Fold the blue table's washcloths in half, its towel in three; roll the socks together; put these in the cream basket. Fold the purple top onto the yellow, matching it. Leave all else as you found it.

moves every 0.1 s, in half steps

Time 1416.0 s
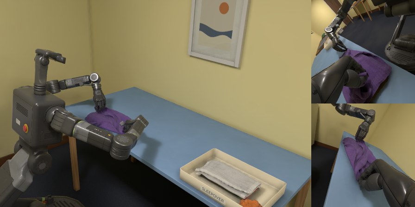C523 R461729659476594524470469590000t514539625i522548625m502548626r487547621l472549609e464687552 L404719722500600500461500592000t513459624i522450626m502452626r487453622l472451609e324685738

L494518492
hold
L496504498
hold
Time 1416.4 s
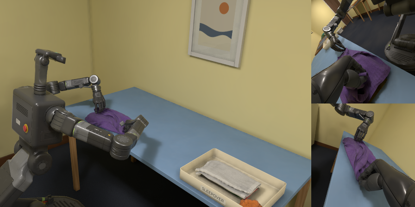C523 R461729659476594524470469590000t514539625i522548625m502548626r487547621l472549609e464687552 L404721721500600500461500592000t513459624i522450626m502452626r487453622l472451609e323686738

hold
Lt505473487i497516492m503507495r500498500l500498500
Lt503490495i498502498m502496499r500493500l498491501
Lt502510500i500486500m501483500r499484500l499481501
Lt501519501i499482501m500481500r500482500l500481500
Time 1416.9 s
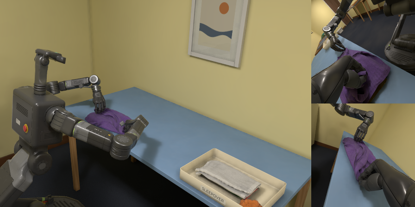C523 R461729659476594524470469590000t514539625i522548625m502548626r487547621l472549609e464687552 L404721721500600500461500592000t513458623i521446626m504445626r487446622l471442610e323686738

Lt502522502i499484500m501484499r501488500l501489499
Lt500512500i499490499r501491500l501494499
Lt500503500i500497499m500497500r500494500l501496499
Lr500496500
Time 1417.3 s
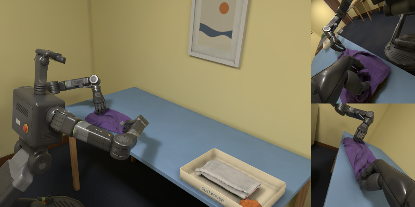C523 R461729659476594524470469590000t514539625i522548625m502548626r487547621l472549609e464687552 L404721721500600500461500592032t515477624i521430625m504430625r488431622l472429609e323686738

hold
Lm500501500
hold
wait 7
L492466496500490500500e488480506
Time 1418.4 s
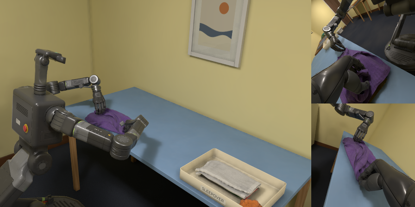C523 R461729659476594524470469590000t514539625i522548625m502548626r487547621l472549609e464687552 L404721721499600500461500592031t515476624i521430625m504430625r488430622l473427609e323686738

L486438494500480500500
L484436494502474498500
L484460492500472498500
L484476492500470500500
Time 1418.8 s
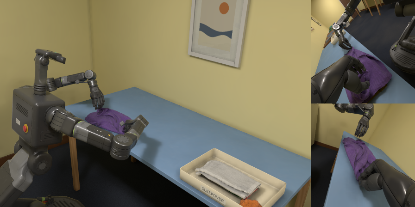C523 R461729659476594524470469590000t514539625i522548625m502548626r487547621l472549609e464687552 L401711720500600500445500583031t515476624i521430625m504430625r488430622l473427609e317681740

L484486494500470500500
L486488494500468500500
L486490494500468500500
L486490494500468500500
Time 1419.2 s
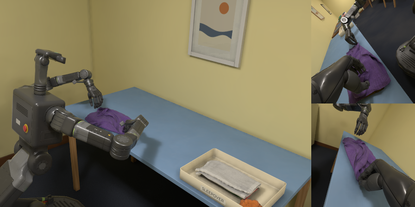C523 R461729659476594524470469590000t514539625i522548625m502548626r487547621l472549609e464687552 L398709719500600500428500569031t515476624i521430625m504430625r488430622l473427609e310680740

L486492494500468500500
L486494494500468498500
L486494494500468498500e468488500
L488494494500468500500e470486500
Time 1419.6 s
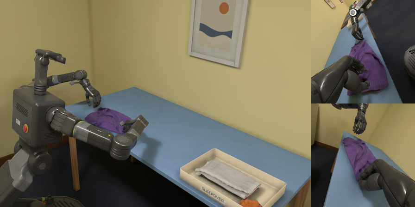C523 R461729659476594524470469590000t514539625i522548625m502548626r487547621l472549609e464687552 L396708718500600500414500551031t515476624i521430625m504430625r488430622l473427609e303679740

L488494494500468500500
L488494494500468500500
L488498494500468500500
L490498494500468500500
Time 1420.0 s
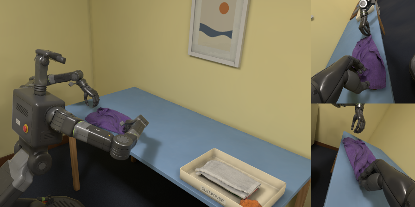C523 R461729659476594524470469590000t514539625i522548625m502548626r487547621l472549609e464687552 L394707717500600500405500531031t515476624i521430625m504430625r488430622l473427609e298677740

L490498494500468500500
L490498496500468500500
L492500496500470500500
L492500496500470500500
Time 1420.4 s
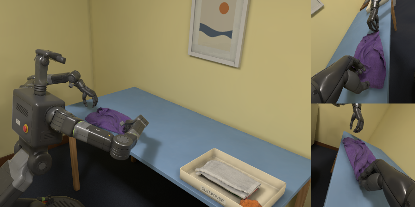C523 R461729659476594524470469590000t514539625i522548625m502548626r487547621l472549609e464687552 L392708716500600500400500510031t515476624i521430625m504430625r488430622l473427609e295676739

L492502496500468500500
L490502496500468500500
L490502496500468500500
L492502496500468500500
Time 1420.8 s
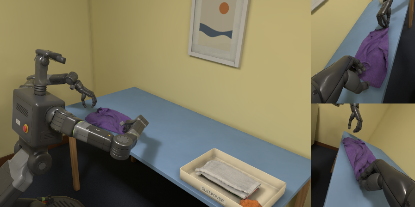C523 R461729659476594524470469590000t514539625i522548625m502548626r487547621l472549609e464687552 L391708715500600500401500487031t515476624i521430625m504430625r488430622l473427609e294676739

L494504496500468500500
L494506496500468500500
L494506496500470500500e510496502
L496504496502480500500
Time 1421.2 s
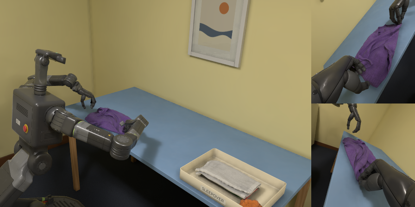C523 R461729659476594524470469590000t514539625i522548625m502548626r487547621l472549609e464687552 L390710715500600500406500467031t515476624i521430625m504430625r488430622l473427609e296676739

hold
hold
L498498500
hold
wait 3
